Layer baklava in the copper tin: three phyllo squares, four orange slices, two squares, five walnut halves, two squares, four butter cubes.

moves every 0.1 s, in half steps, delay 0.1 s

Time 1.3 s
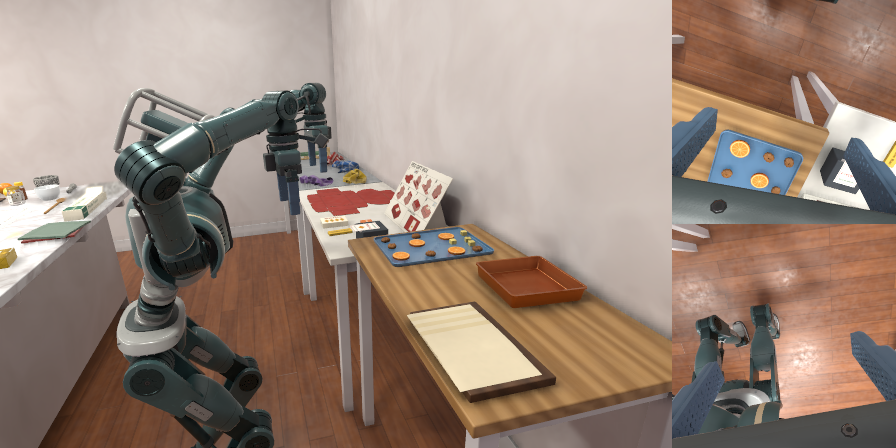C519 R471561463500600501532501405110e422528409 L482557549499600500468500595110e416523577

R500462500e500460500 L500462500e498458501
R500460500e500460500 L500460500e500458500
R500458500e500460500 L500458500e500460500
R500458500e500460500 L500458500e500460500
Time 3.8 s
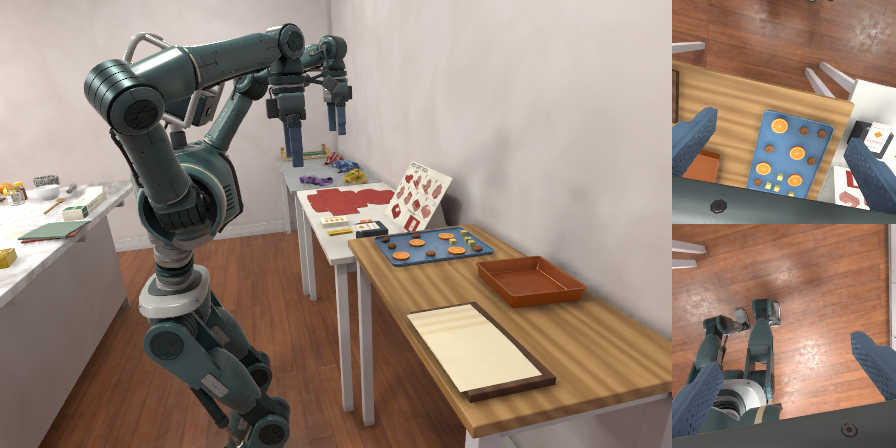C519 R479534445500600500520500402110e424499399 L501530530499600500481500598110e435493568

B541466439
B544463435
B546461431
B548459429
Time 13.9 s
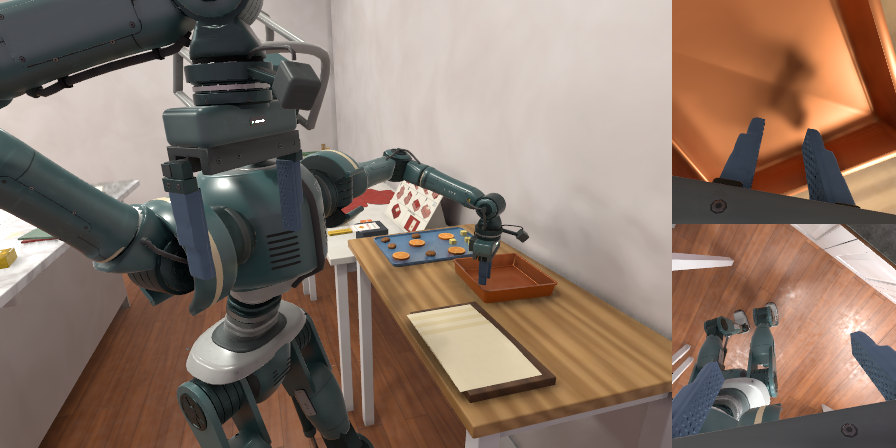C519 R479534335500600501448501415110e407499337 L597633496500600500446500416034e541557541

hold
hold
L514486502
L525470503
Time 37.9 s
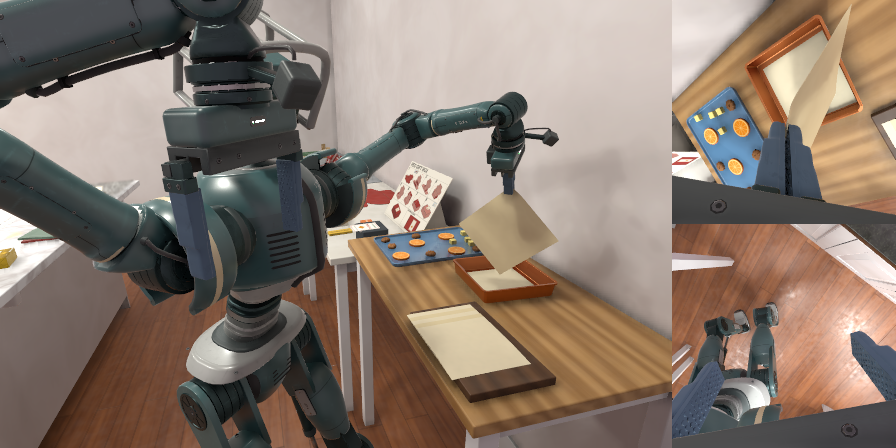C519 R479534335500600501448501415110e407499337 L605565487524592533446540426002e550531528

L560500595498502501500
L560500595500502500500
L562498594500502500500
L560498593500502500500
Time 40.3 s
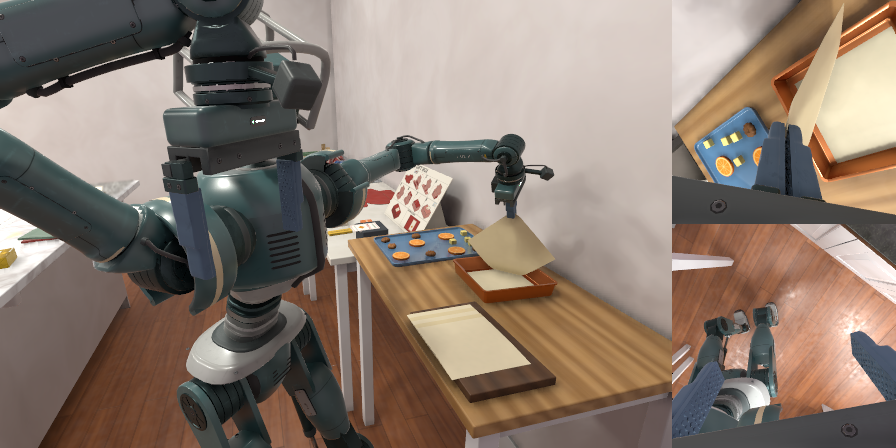C519 R479534335500600501448501415110e407499337 L617592508526590535445544429002e545549538

L458566449502500499500
L460564453
L465562456502502499500e513510490
L468560459
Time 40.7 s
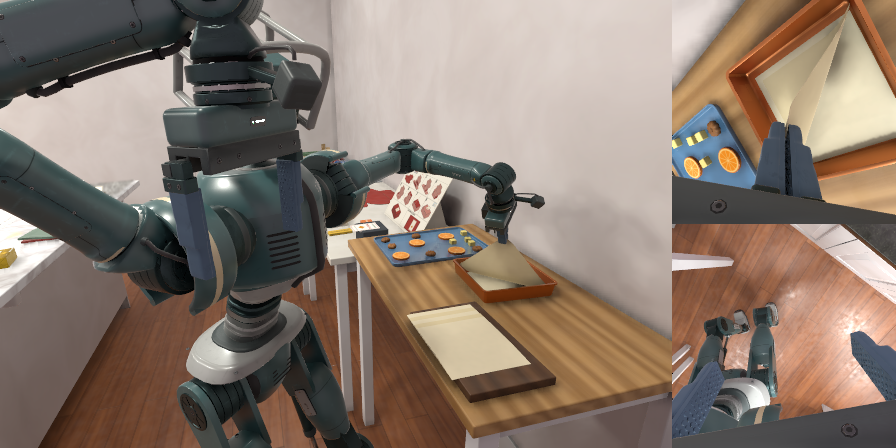C519 R479534335500600501448501415110e407499337 L608606498528589536445545430002e546551537

L469558461
L470556462500500500500
L473556465502500499500e522506480
L475550471e521514481
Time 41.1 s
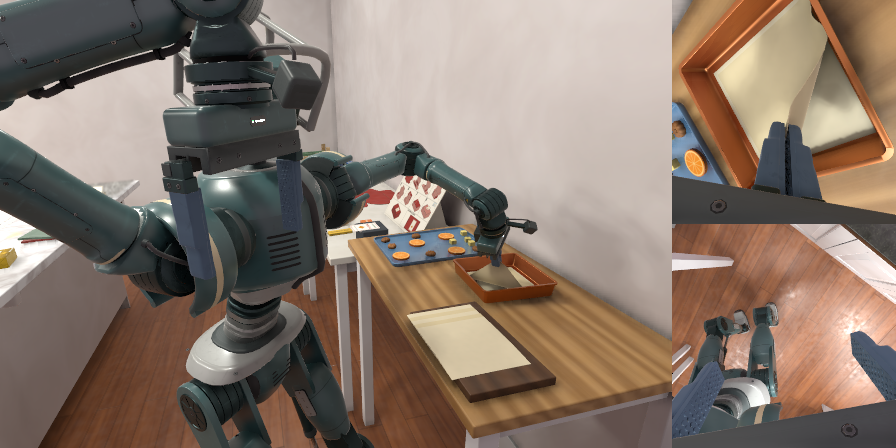C519 R479534335500600501448501414110e407499337 L602618490528589537445546430002e550551534

L480542478e516508482
L484538480
L485534481
L491522489
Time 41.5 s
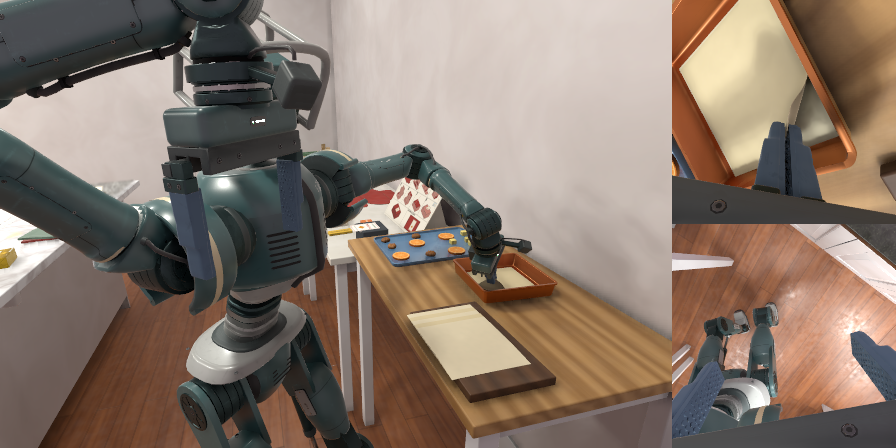C519 R479534335500600501448501415110e407499337 L597628485529588537445547431002e554553530

hold
L500500500
hold
L500500500500500500512
hold
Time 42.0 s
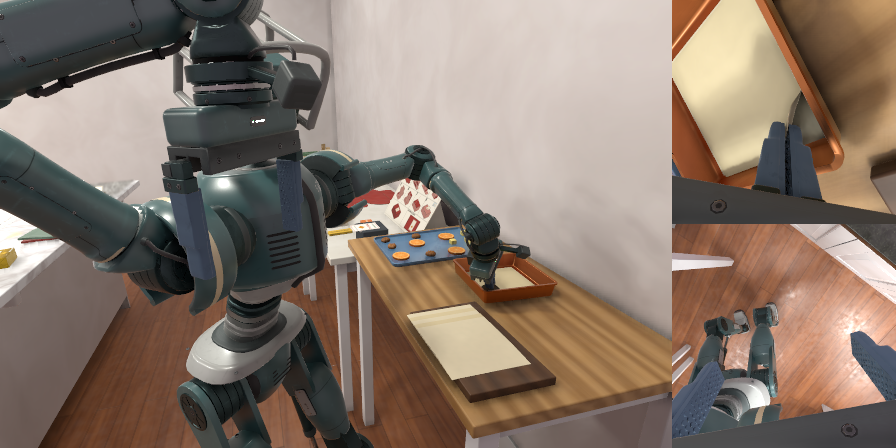C519 R479534335500600501448501415110e407499337 L597629484529588537445547431002e555553528

hold
hold
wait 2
L494474492
L488450481500500500520
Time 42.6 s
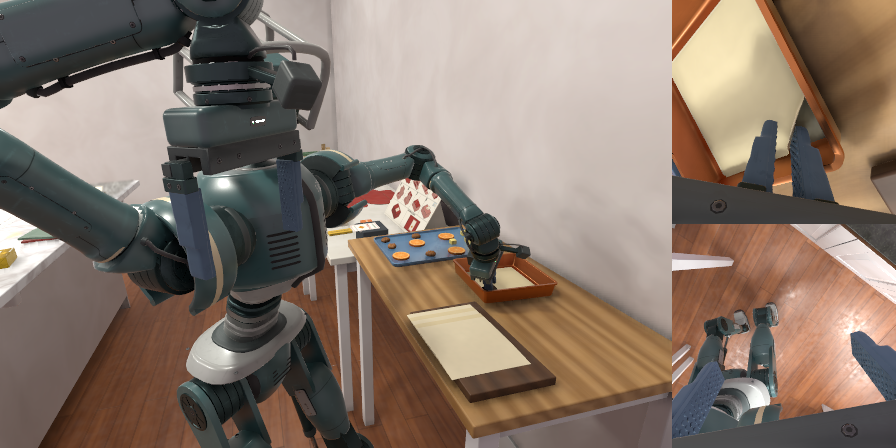C519 R479534335500600501448501415110e407499337 L597629484529588537445547431014e555553528

L478438466
L469440451500498500500
L457460429
L447484414503496500500e549476423
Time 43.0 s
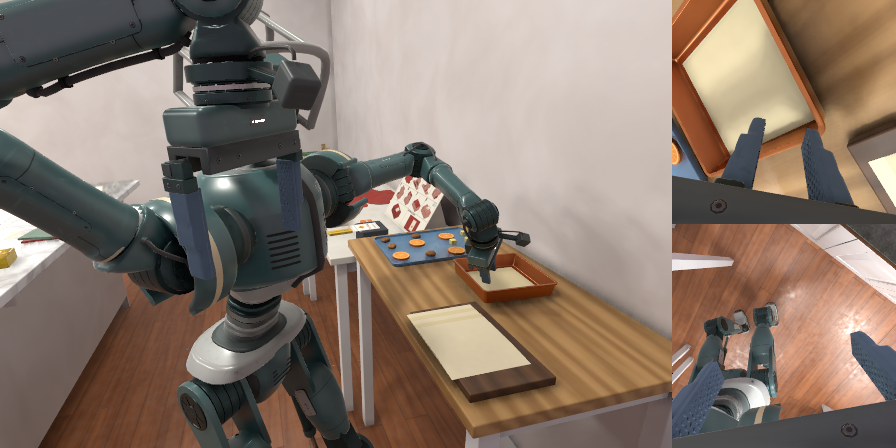C519 R479534335500600501448501415110e407499337 L592618477529588537446547430034e556551527

L444496407504496499500e554478404
L443498405e548484399
L443500405502498499500e540490392
L443498405502496499500
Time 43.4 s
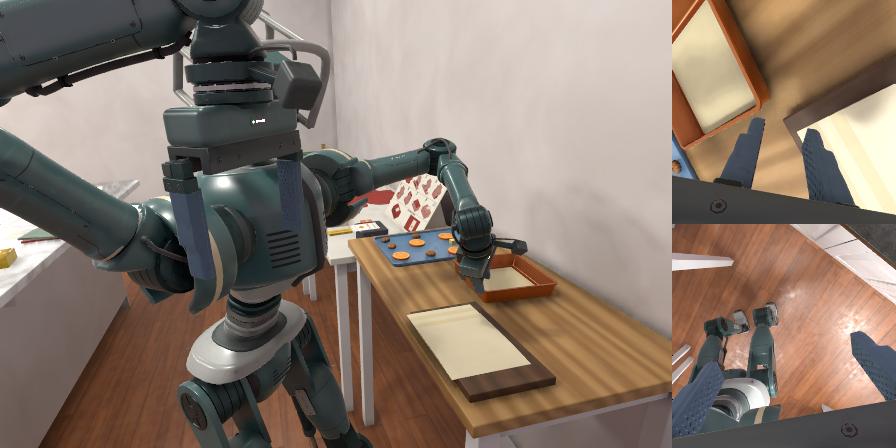C519 R479534335500600501448501415110e407498337 L581615458529587539447549430034e567547508

L443496405502496499500
L443496405e513488380
L443498405502498499500e502476376
L443498405502496499500e493480381
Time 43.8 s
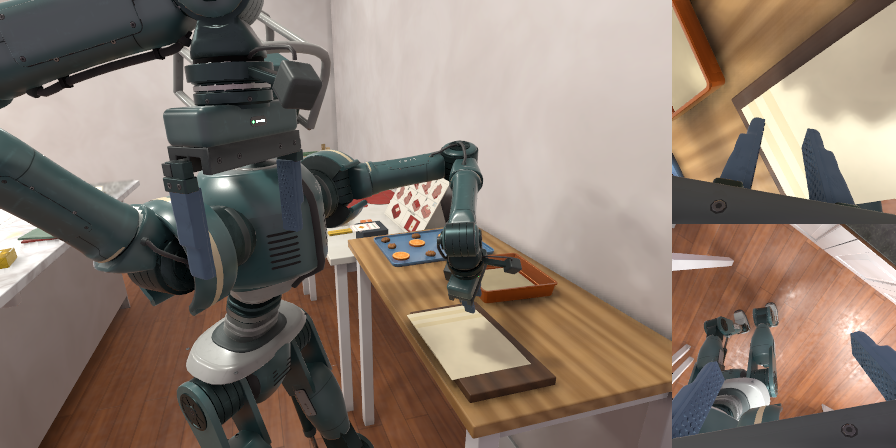C519 R479534335500600501448501414110e407499337 L568615437529586542450551430034e572545483

L443498405e480478381
L444496407502498499500e472482387
L444496407502498499500e467498394
L444500407502498499500e457500394
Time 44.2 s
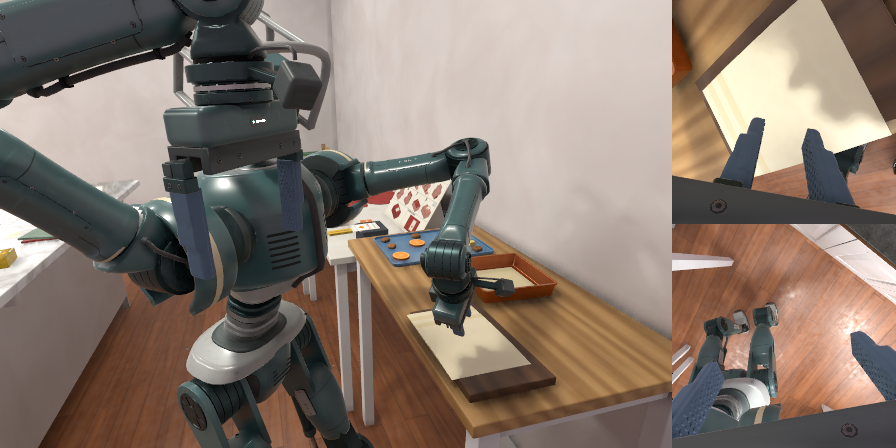C519 R479534335500600500448501415110e407499337 L556614417529585544452553430034e569540457

L447508410500498497500e448494398
L455520423500498497500e450506414
L479538463
L502548503
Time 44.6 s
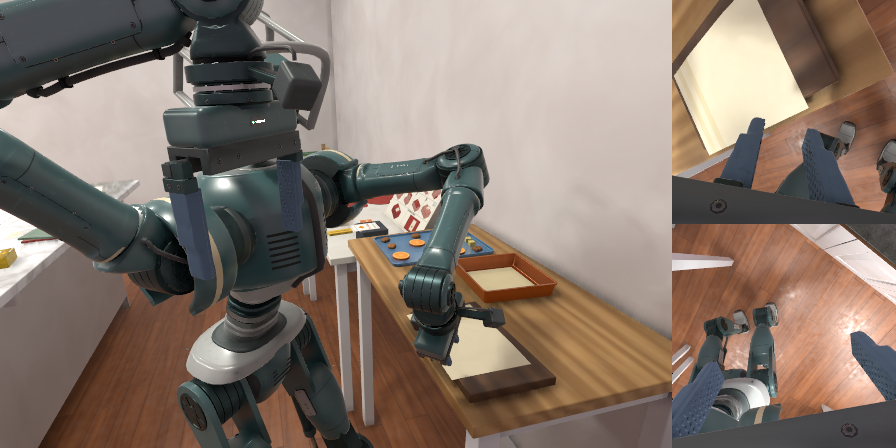C519 R479534335500600501448501415110e407499337 L545616398530584546454554430034e559541436

L511534514
hold
L500502500500500500500
hold
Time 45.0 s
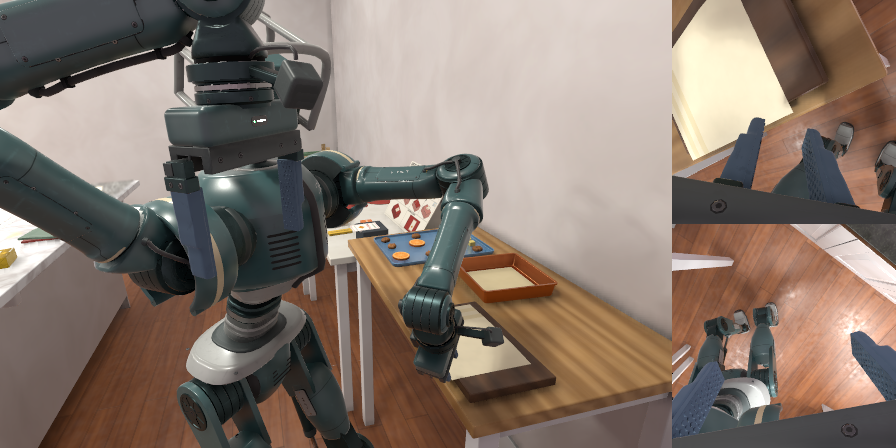C519 R480534335500600501448501414110e407499337 L545622399530584545454554430034e559545435

L501504502
L507518512
L513534520
L515540522
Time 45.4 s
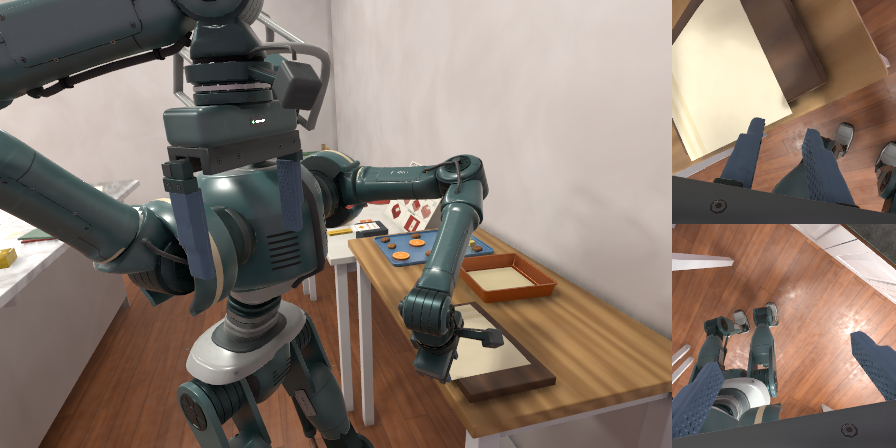C519 R479534335500600501448501415110e407499337 L546624400530584546454554430034e559546435

L513536520
L511532517
L511528517
L508518514
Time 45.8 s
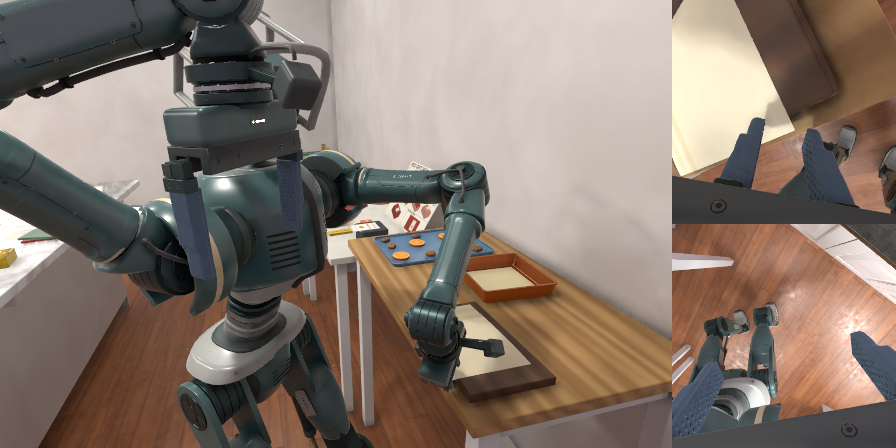C519 R479534335500600501448501415110e407499337 L549632404529584546454554430034e561550438

L506506511
L503492508
L502482503
L501478502
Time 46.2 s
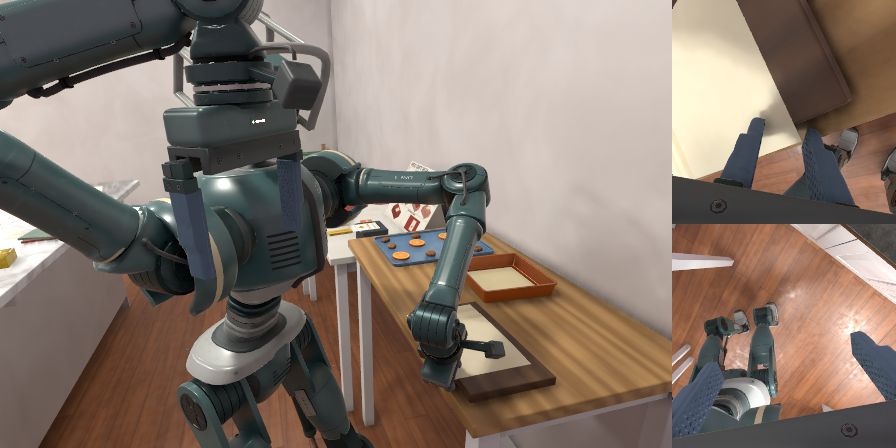C519 R479534335500600501448501415110e407499337 L550634406529584546454554430034e562550440

L502480503
L501488502
L500496500
hold
